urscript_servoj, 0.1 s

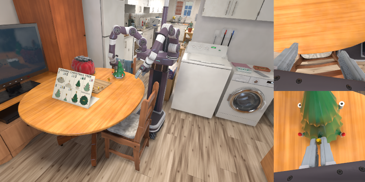R joints 44 48 26 100 -51 35 -9, 194 -453 151, -51 -13 -85, -26 97 1, 12. L joints -8 26 38 78 41 42 57, 486 32 285, 2 -44 -90, -99 14 -9, 94. Torso joints 829. Base. Camera 1571 571 822, -77 -40 -50, -49 87 6
servoj([0.7615, 0.8350, 0.4613, 1.7500, -0.8865, 0.6105, -0.1624]) # right
rq_move(223) # right
servoj([-0.1351, 0.4493, 0.6590, 1.3541, 0.7179, 0.7265, 0.9874]) # left
rq_move(0) # left
set_torso([0.829])
set_base([0.000, 0.000, 0.0000])

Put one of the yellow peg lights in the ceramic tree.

servoj([0.7699, 0.8396, 0.4693, 1.7457, -0.9048, 0.6049, -0.1508]) # right
rq_move(255) # right
set_base([0.000, 0.000, 0.0001])
